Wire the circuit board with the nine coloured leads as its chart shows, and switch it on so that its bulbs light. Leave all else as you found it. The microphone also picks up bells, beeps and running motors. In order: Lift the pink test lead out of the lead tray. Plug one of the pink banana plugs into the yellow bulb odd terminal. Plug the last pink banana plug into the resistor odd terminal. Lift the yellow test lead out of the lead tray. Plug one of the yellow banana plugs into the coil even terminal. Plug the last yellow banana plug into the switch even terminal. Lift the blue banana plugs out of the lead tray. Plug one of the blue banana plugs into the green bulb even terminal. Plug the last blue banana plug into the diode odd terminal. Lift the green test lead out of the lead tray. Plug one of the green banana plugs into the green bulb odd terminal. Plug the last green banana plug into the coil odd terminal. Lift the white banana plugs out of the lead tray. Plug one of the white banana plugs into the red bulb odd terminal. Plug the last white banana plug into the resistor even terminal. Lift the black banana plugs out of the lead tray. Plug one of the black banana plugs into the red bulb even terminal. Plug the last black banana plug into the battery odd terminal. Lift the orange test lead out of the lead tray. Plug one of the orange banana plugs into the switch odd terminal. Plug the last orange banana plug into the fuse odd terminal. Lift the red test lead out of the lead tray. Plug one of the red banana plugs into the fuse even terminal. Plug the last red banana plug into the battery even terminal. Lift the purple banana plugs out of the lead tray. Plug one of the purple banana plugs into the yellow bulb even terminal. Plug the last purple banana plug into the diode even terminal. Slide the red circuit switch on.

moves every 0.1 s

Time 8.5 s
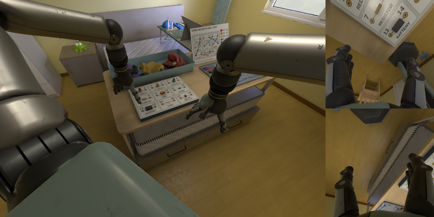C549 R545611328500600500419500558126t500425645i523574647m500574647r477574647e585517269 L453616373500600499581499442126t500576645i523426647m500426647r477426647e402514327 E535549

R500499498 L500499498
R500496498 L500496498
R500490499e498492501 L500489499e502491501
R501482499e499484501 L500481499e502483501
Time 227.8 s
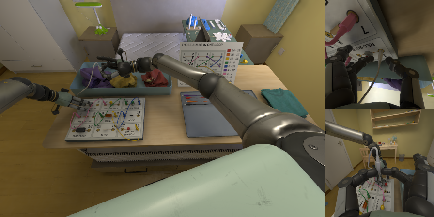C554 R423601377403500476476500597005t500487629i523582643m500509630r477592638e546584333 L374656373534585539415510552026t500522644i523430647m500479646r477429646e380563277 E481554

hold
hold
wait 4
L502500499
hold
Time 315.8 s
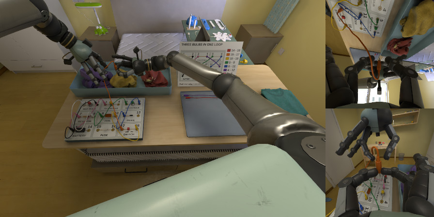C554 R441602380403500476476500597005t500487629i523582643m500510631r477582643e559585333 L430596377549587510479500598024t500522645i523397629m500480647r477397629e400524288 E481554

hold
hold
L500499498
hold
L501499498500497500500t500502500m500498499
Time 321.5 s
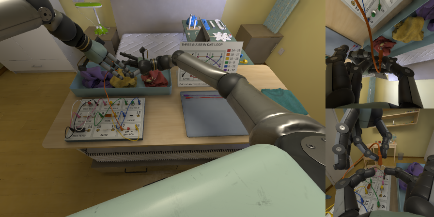C554 R450603382403502476476497597018t500481629i523602629m500517630r477599632e565583333 L442594379536587535430500572005t500514645i523422645m500491647r477422645e389526282 E482554

R534499502524498495500 L500500498
R533498499531496493500e527467505 L496503492500499500500
R533498498535494492500r500503498e526461504 L490508483500498500500
R532498498536491492500e520459503 L482514473500497500500
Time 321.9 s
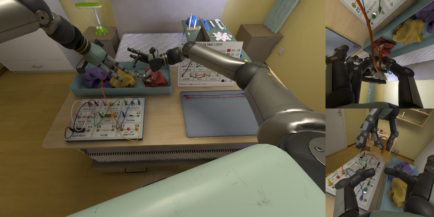C554 R464603383405521475469459586018t500481629i523602629m500517630r477599632e578571334 L440596376535587535429500571005t500514645i523422645m500491647r477422645e386528280 E481554

R532499497535489492500r500504497 L477520464500496500500
R531498497535487492500r500502498 L474523460500495500500e468511469
R531498497534486492500 L474523459500494500500
R532498498533484492500r500501499 L473524457500494500500
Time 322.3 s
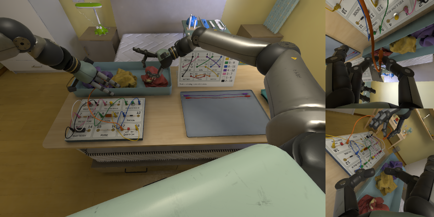C554 R479604383414545476449428548018t500481629i523602629m500517630r477601631e586555333 L429606361532587538424499565005t500514645i523422645m500491647r477422645e372532266 E482554

R533500498532482491500 L472526454500494499500
R531501499531480491500 L471527454500495499500
R531505501530477491500 L471527454500494500500
R531511503529475490500 L473526457500494500500
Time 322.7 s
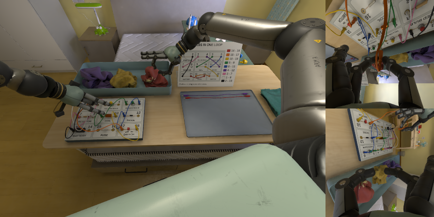C554 R493605383428566479434425494018t500481629i523602629m500517630r477601630e589540332 L417618342529586541419500558005t500514645i523422645m500491647r477422645e360540247 E481554

R532517506529474490500 L476525461500495500500e488513463
R532519507527472490500 L481528469500496500500e491512470
R532519507524472489500 L487532478e495512482
R530518507522471489500e483491504 L493538488500499500500e498514496
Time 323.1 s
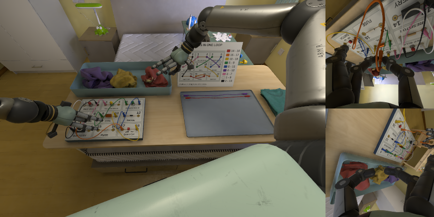C554 R506613386444581482436445447018t500481629i523602629m500517630r477602630e584530332 L409629330527586543415500553005t500514645i523422645m500491647r477422645e355546234 E481554

R530519506520470489500e485504506 L497540495
R530520506518469488500e486505506 L500537498
R530519506517468488500e486505506 L500529500
R530519505514467488500e485505506 L501519499r500501500
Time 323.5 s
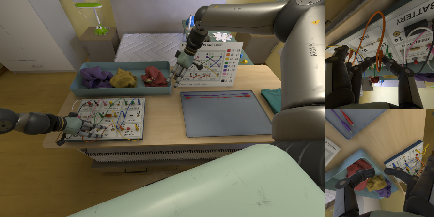C554 R521622389469594488467478408018t500481629i523602629m500517630r477602630e580531333 L407646328527586543415500553005t500514645i523422645m500491647r477422645e356552235 E481554

R530520505512467487500e485507506 L501510498
R527525504510470488500e488511506
R525531503507475490500e490515506 L500501499
R522537501505481492500e494522506
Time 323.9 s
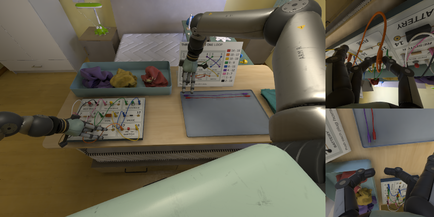C554 R534633392490599493508494401018t500481629i523602629m500517630r477602630e577534336 L407649328527586543415500553005t500514645i523422645m500491647r477423645e356553236 E481554

R519543500504486494500e494527506
R517545499503488495500e496529505
R515542499502490495500e493528504 Le501501501
R512531499501493496500
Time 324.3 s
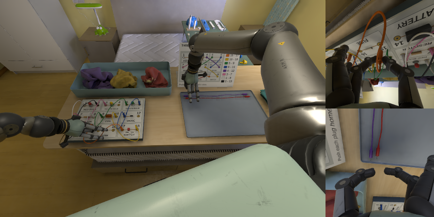C554 R541652392499600495526496404018t500481629i523602629m500517630r477602630e575547337 L407650328527586543415500553005t500514645i523422645m500491647r477423645e356553236 E481554

R507520499501495498500
R503508499
hold
hold
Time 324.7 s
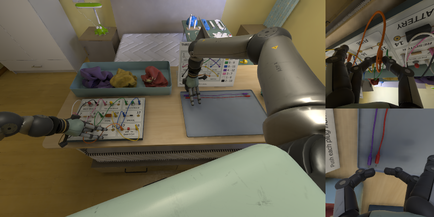C554 R543657392501600496531496405018t500481629i523602629m500517630r477602630e575549337 L407649327527586543415500553005t500514645i523422645m500491647r477423645e356553236 E481554

hold
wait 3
L500499500
hold
hold
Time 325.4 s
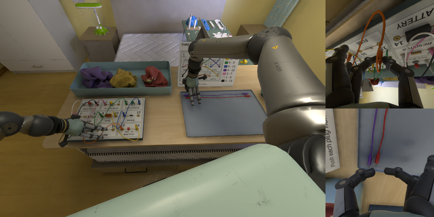C554 R543657392501600496531496405018t500481629i523602629m500517630r477602630e575549337 L407649328527586543415500553005t500514645i523422645m500491647r477423645e356553236 E481554

hold
L501502498497500498500
L502505498496499496500
L503506500497499497500
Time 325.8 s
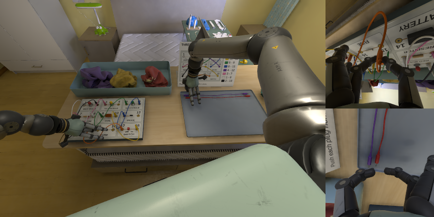C554 R543657392501600496531496405018t500481629i523602629m500517630r477602630e575549337 L408651327529587540415505552005t500514645i523422645m500491647r477423645e356553237 E481554

L503505502
L503504503
L502504502
L501505500
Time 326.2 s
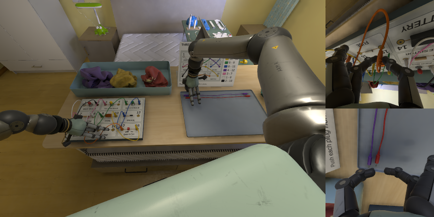C554 R543657392501600496531496405018t500481629i523602629m500517630r477602630e575549337 L408653329530587540415506552005t500514645i523422645m500491647r477423645e357554240 E481554

L500505498
L500504498t500488495m500519490
Lt500486494m500523488
Lt500483492m500526485
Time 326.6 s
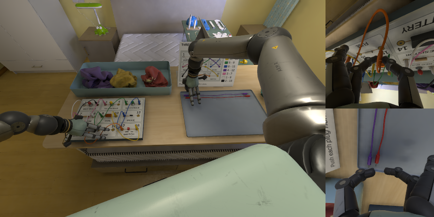C554 R543657392501600496531496405018t500481629i523602629m500517630r477602630e575549338 L408654329530587540415505552004t500513644i523422645m500491647r477423645e357555240 E481554

Lt500481491m500529483
L500503498t500478489m500533479
L500504498t500477488m500535477
L500507497
L500508497
